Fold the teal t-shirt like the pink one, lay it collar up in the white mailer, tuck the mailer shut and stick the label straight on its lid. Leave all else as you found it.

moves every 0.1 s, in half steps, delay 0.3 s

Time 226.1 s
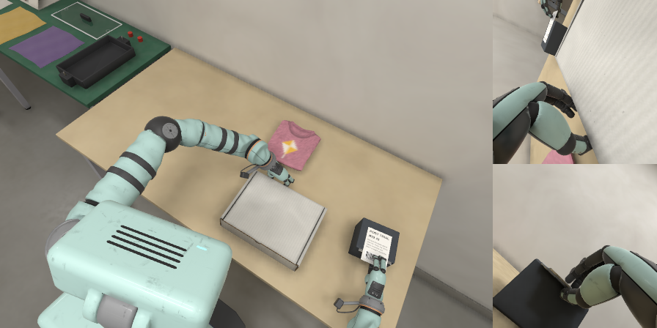C557 R608718308536550579521413545006t513530605i517549605m504548605e584682198 L541724380513596527410500544040t513487604i518434605m503435605e455643363

Rt500505498i500497498m500496498
Rt501510496i500493497m500494498
Rt502515493i499489495m500492497
Ri499489495
Rm501492497
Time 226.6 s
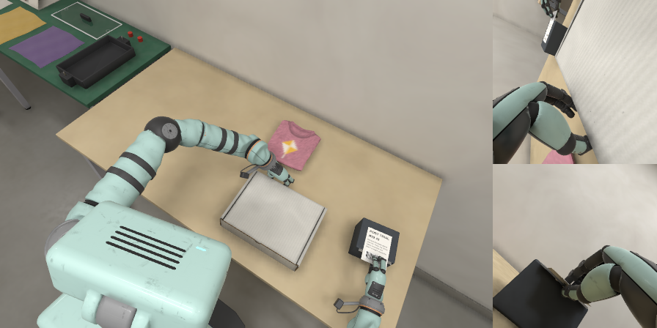C557 R608718308536550579521413545001t513533605i518547606m503547605e584682198 L541724380513596527410500544040t513487604i518434605m503435605e455643363

Rt502512495
hold
hold
R496498498
R495498497
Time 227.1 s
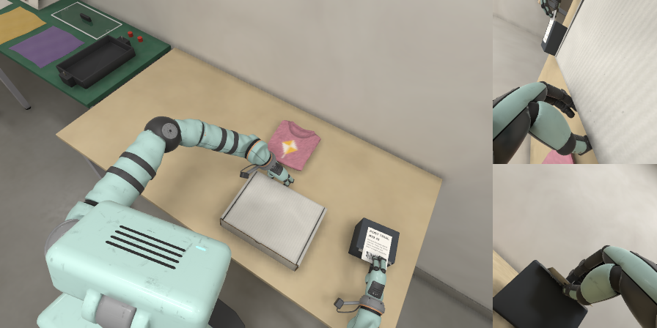C557 R608718308536550579521413545000t513536603i517545605m504546606e584682198 L541724380513596527410500544040t513487604i518434605m503435605e455643363

R494494495
R493490492
R490486488e504486497
R487482485
R488478488
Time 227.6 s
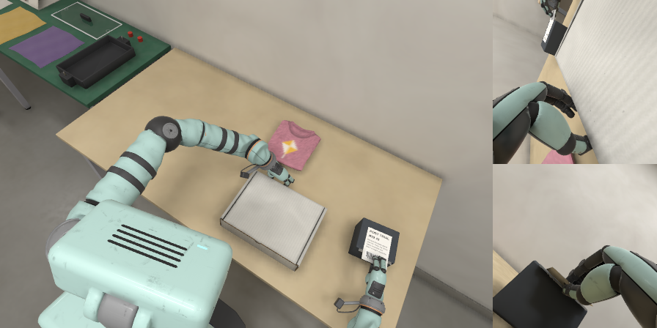C557 R608717308536550579521413545000t513535604i517545605m504546606e584682197 L541724380512596526410500544040t513487604i518434605m503435605e455643363

R488476492
R490474493
R489472490
R487470489
R487470491
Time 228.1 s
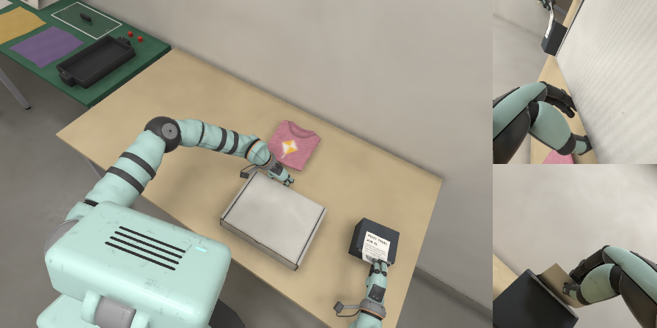C557 R605713305536550579521414545000t513536603i517544604m504544605e585677195 L541724380513596527410500544040t513487604i518434605m503435605e455643363

R487472491
R488474492
R491478496
R491484496
R495490497
